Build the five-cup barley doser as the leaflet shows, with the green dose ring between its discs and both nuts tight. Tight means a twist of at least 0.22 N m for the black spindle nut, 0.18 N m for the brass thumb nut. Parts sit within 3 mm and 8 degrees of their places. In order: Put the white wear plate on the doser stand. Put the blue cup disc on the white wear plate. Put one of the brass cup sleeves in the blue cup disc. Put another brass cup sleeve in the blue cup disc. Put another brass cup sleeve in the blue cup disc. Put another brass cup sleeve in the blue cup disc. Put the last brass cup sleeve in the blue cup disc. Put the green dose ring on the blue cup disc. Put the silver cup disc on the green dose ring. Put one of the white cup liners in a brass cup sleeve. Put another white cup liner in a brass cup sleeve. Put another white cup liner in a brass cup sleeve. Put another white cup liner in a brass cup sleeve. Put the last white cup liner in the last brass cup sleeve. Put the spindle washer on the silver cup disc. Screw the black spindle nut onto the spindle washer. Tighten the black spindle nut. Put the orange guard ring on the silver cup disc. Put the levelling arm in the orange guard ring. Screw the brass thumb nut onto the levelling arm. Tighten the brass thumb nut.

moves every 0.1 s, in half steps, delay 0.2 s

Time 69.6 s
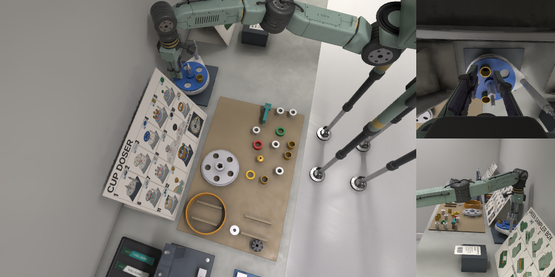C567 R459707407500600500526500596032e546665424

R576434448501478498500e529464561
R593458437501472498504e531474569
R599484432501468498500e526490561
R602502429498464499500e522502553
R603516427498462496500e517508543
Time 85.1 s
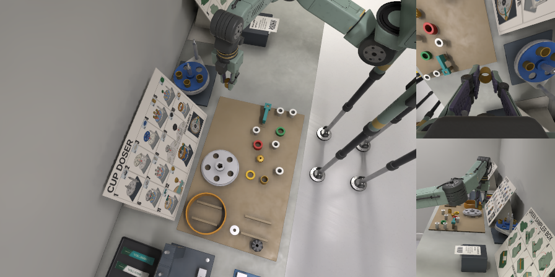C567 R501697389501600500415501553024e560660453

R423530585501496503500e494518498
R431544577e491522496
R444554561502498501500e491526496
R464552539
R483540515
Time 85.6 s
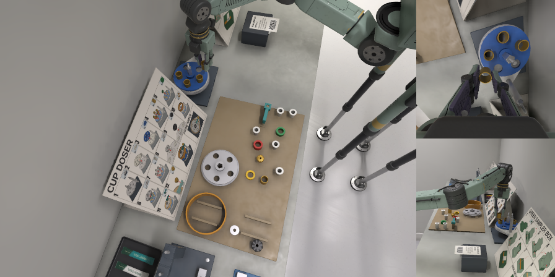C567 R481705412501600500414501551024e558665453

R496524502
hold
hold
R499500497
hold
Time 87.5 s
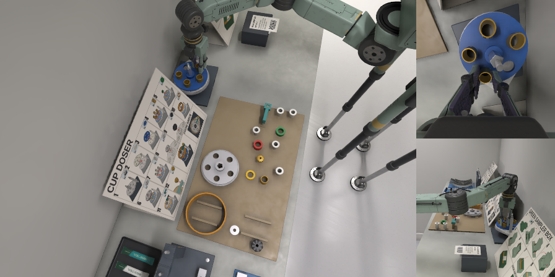C567 R478715415501600501414500550024e557670453

hold
R500500500500500500510
R500500500500500500508
hold
hold
hold
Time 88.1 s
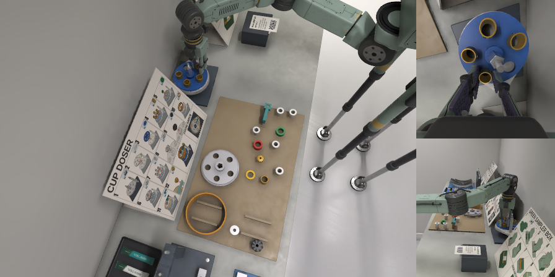C567 R478715415501600501414500550030e557670454

hold
R500482500
R501460498
R506442487e501464488
R515438471500504500500
R529448440500514500500
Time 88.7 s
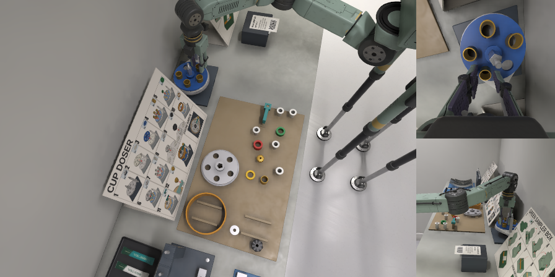C567 R478709415500600500414500550032e558666452

R543466411500524500504
R553484393500532500500e494486484
R557496387498538499500e492486480
R556504388498540499500e488492475
R557512387498540499500e484494467
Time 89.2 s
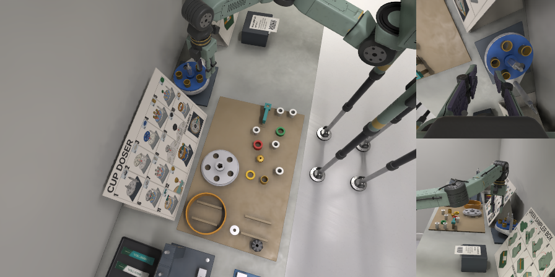C567 R488700394500600501425499566036e556661448

R559516385498542499500e481494460
R556518388500542500500e481494456
R556522386498542499500e478496447
R555524390498540499500e479496442
R556524388498542499500e479496438
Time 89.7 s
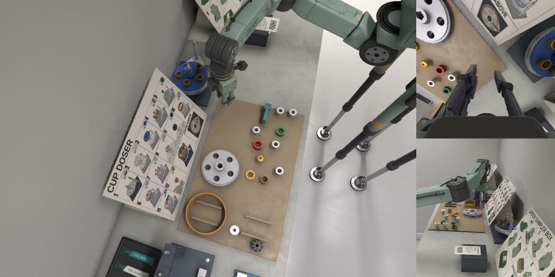C567 R504703364500600501455499589036e552659437

R555526390500542500500e479498431
R556530388500540500500e481500424
R555532390498538499500e483504421
R554532392498538499500e487504419
R553536393497538501500e491506414
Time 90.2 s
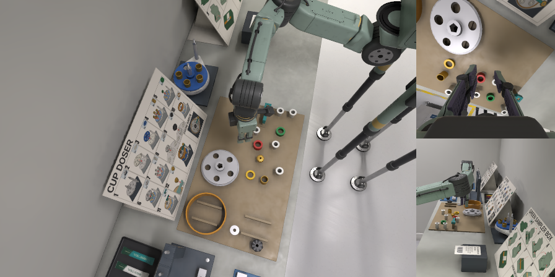C567 R519711334500600501492499600036e546658417

R550538401499532502500e495510419
R544536414499524502500e498514428
R532530439498514499500e500510447
R517526464498506499500e500510471
R507514486e500506490
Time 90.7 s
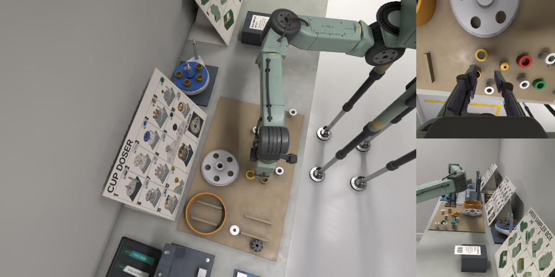C567 R532719309500600501519499598036e545660398

Re498506499
hold
hold
hold
hold
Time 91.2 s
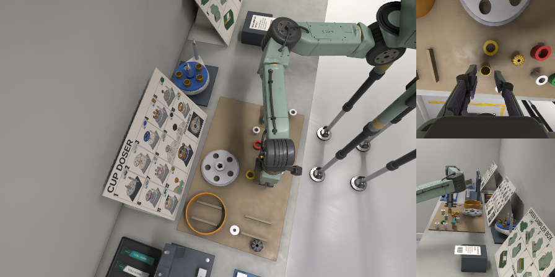C567 R534723305500600500522500598036e545662394

hold
R498516499
R497530501
R499536502
R499530502
R500516500
hold
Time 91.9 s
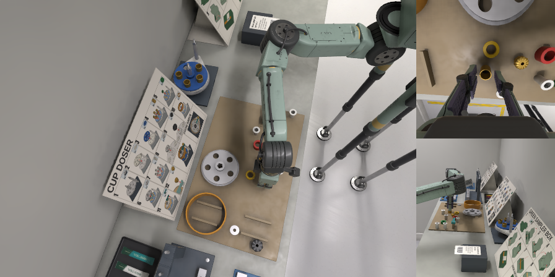C567 R534729305500600500522500598036e544665395

hold
R500500500500500500480
hold
hold
hold
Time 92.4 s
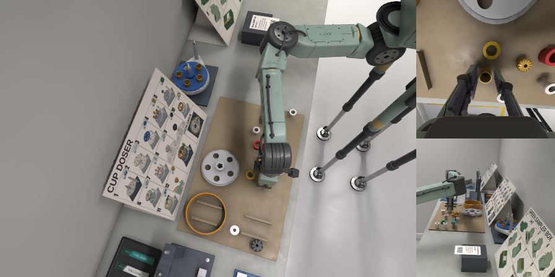C567 R534730305500600500522500598029e544666395

hold
hold
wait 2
R500482500
R499460502e506474502
R496442509
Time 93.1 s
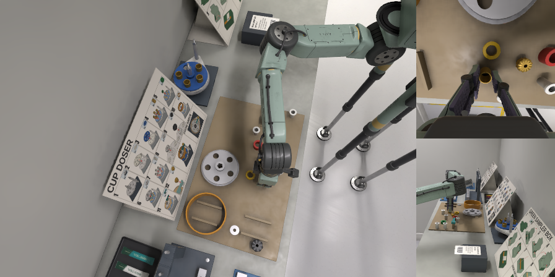C567 R534730305500600500522500598024e544666395

R487434523
R471430546500506500500
R458426568500510500500e508462556
R451430583500514500500e511464566
R448436588500516500500e513470567
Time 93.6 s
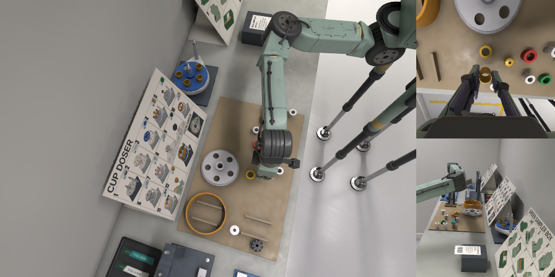C567 R530715310500600500523500597024e545659399

R447444589501518498500e513476562
R443444594503518499500e517476560
R443450594503518499500e518480556
R442452596502520501500e519482554
R441456598500522500500e518484548
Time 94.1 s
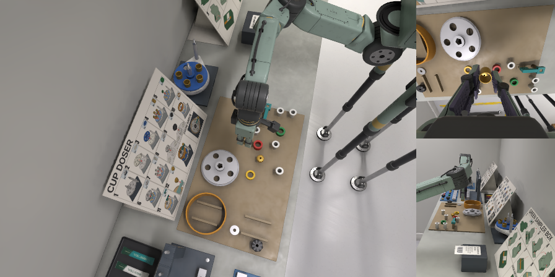C567 R515697336500600500539500592024e550650420

R440460599500522500500e519486544
R440464599500522500500e516488537
R440466602502522501500e515492532
R439470604502522501500e512494525
R439476601502520501500e509496518
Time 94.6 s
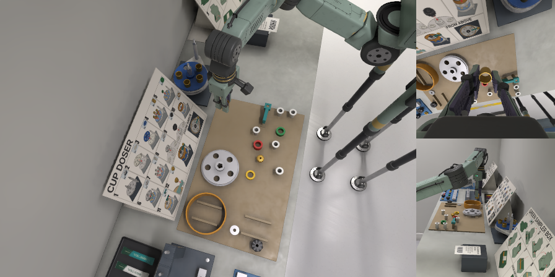C567 R500686360501600499555500584024e554647430

R437482604502522501500e505498513
R438490603502522501500e502502508
R438502603502520501500e495510504
R437512604502520501500e491514499
R439530601502520501500e488522497
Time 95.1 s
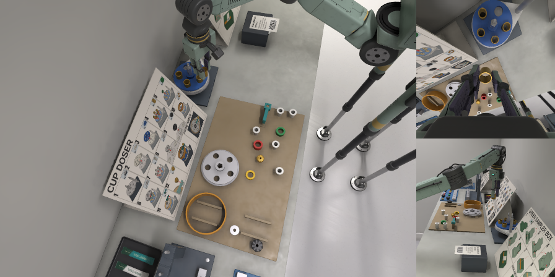C567 R484680388500600499571500571024e556646435

R444548593502516501500e486528495
R452574578502512501500e485540504
R462590556502508501500e488548514
R476598535e493546524
R489594517e499544530
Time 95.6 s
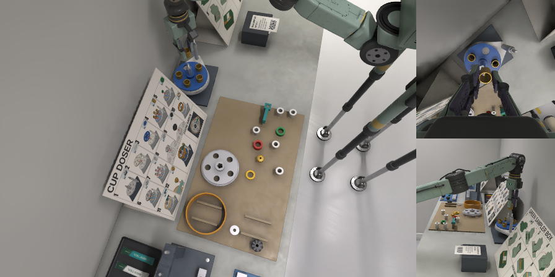C567 R468693415501600500582500558024e552656435

R498570503e502532526
R500544500e502520516
R500522500e500508507
hold
hold
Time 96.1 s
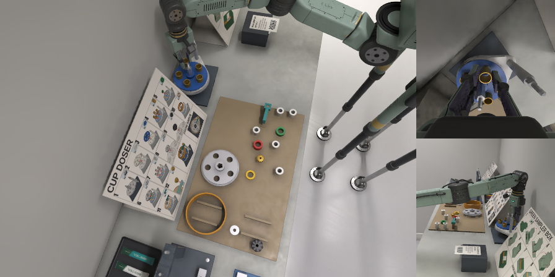C567 R465712419500600500582499557024e552663440

hold
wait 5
R500502500
hold
R500504500
R500508500
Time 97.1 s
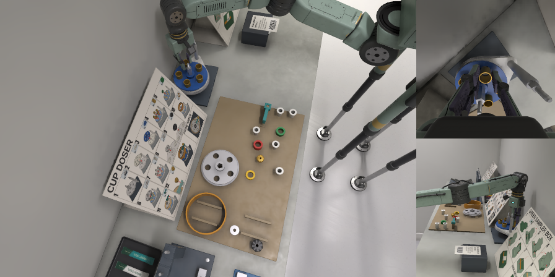C567 R465712419500600500582500557024e552663441

R500510500
R500508500
R500508500
R500508500
R500508500
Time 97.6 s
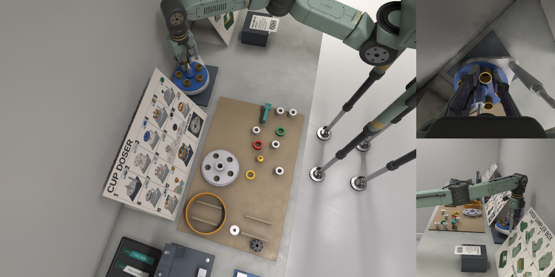C567 R465714419500600500582500557024e552665441

hold
hold
R500502500500500500510
R500502500500500500508
hold
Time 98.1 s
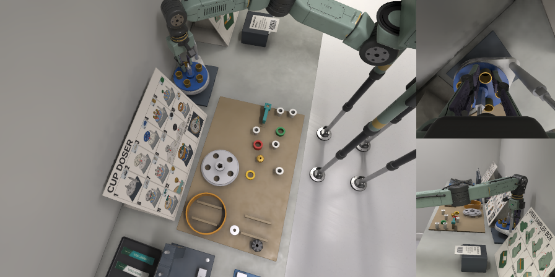C567 R465715419500600500582500557024e552665441

hold
hold
hold
R500480500
R501456498
R506424494
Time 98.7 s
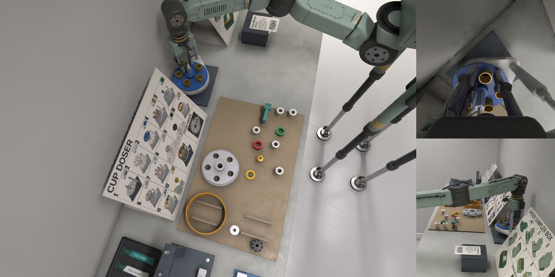C567 R465714419500600500582500557032e552665441

R511402491
R530396477e516442491
R552408458500498500500
R576430441500496500500
R590460431500496500512e539466546
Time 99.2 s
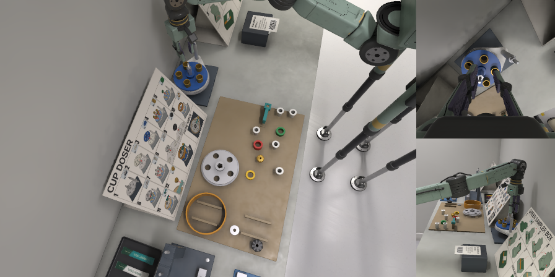C567 R472690414500600500582500558032e555652440

R598492426499496497500e537476545
R603510420499496497500e534484540
R600524423499496497500e525494534
R599534425499494497500e518500527
R598542424497494498500e513502521
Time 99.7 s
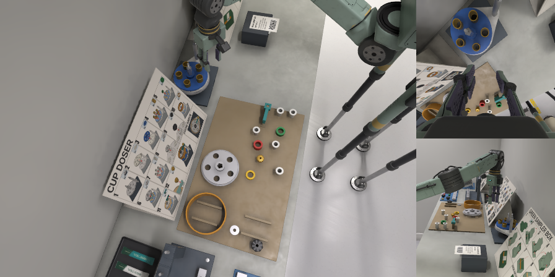C567 R497687394499600501579500561044e565646451

R594546426497496498500e498522513
R593552427499496497500e486538507
R593556427499496497500
R593560427498496499500
R590562431498496499500
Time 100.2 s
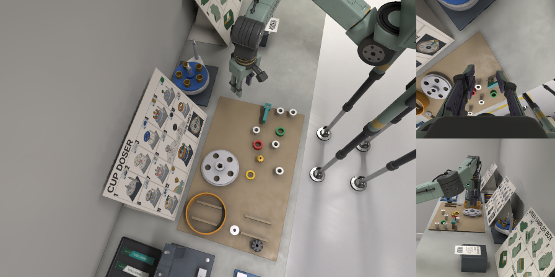C567 R523700374499600501577500564044e564651453

R589566432497496498500e478514475
R586568433497496498500e475512469
R578566439498496499500e473512462
R569562448e472514459
R549552463e478514468
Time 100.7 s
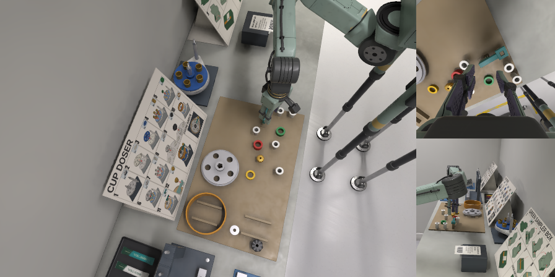C567 R546717357499600501574500567044e558654446

R526536479
R512518489
R504506498
hold
R500500500
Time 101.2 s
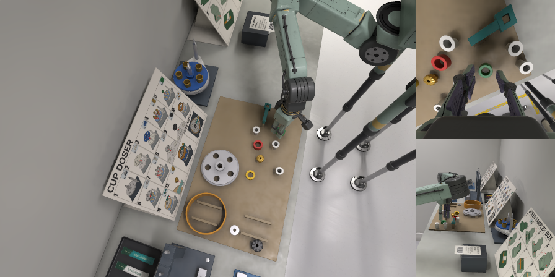C567 R553726351500600500574500567044e554656441

hold
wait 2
R500510500
R500520500
R501524498
R500520500
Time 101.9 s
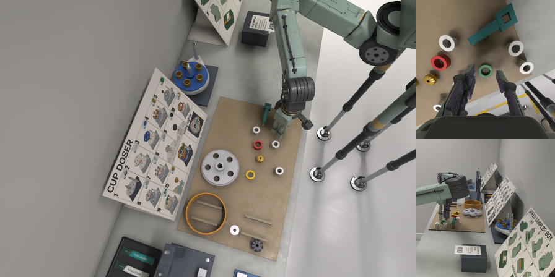C567 R553727351500600500574500567044e554657441

R500512500
hold
hold
R500500500500500500480
hold
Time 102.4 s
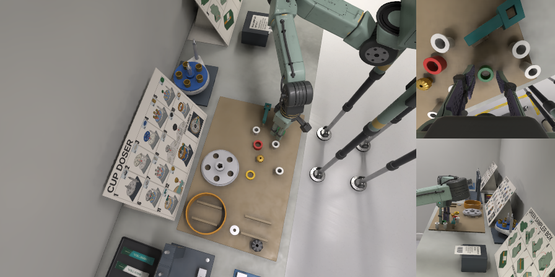C567 R553731351500600500574500567044e553658441

hold
hold
hold
hold
hold
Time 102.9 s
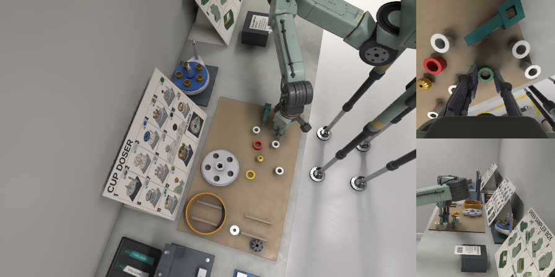C567 R553731351500600500574500567032e553658441

hold
R499480502
R495460504
R477440516e518474517
R455426530501498498500e524472526
R434424544e525482534
R422430554e525488534
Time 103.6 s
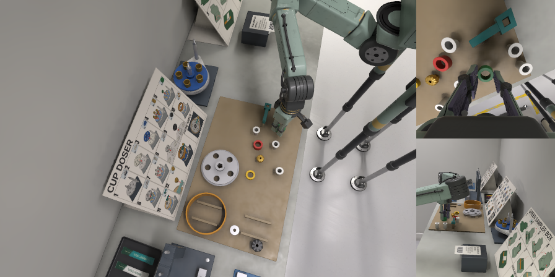C567 R550721353500600500574500567032e557654444

R414438560e522492532
R410446562502498501500e518494524
R407454563e512498518
R405458566e508502513
R405462566e504500505
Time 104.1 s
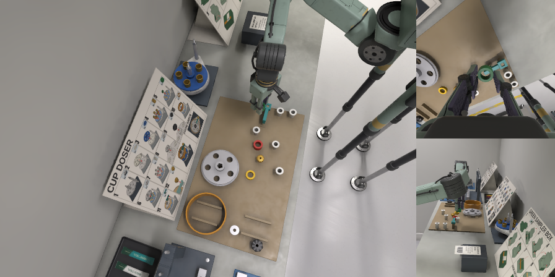C567 R528703368501600500573500569032e562652452

R405466566502498501500e499498497
R401468568e496500492
R400472570501498503500e488502485
R401476568e484502477
R401480568e479498467
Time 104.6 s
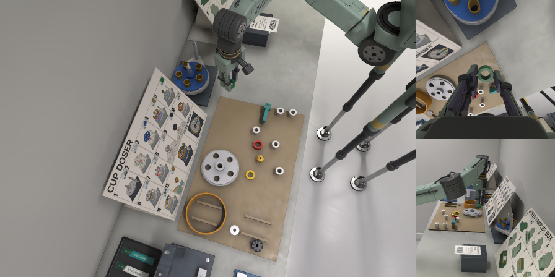C567 R502693386501600500572500569032e561653451

R399486567e474500456
R403492565503498502500e471504447
R416504556e471510447
R436518544e478514458
R464534524e487518487
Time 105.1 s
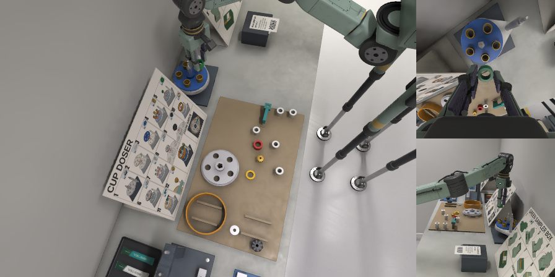C567 R476689404501600499571500570032e554654438

R484546509e496520507
R496548499
R498540499499500502490
R498522499
hold
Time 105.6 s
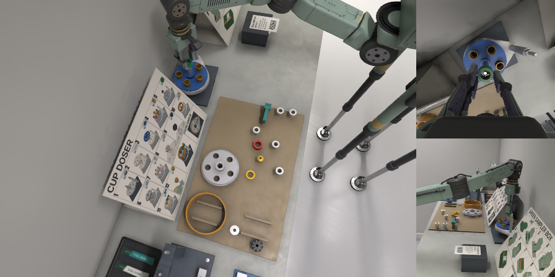C567 R469698409500600501571499570032e552658438

hold
hold
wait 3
R502502501
R502504501
R500510500
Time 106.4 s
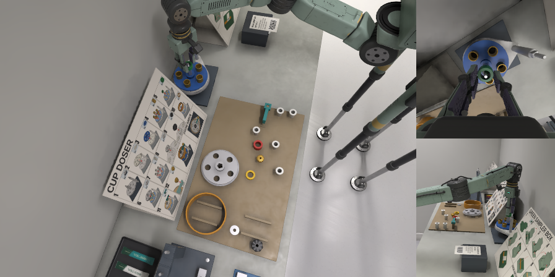C567 R469701408499600500571500570032e552660439

R500514500
R500520500
R500524500
R500530500
R500532500
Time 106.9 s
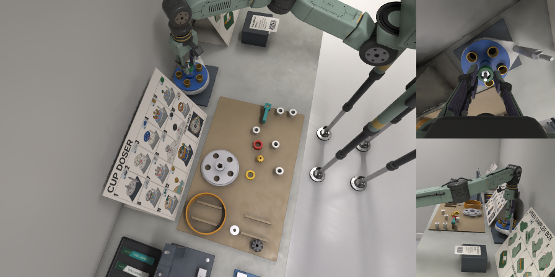C567 R469705408499600500571500570032e552662441

R500526500
R500516500
R500508500
hold
hold
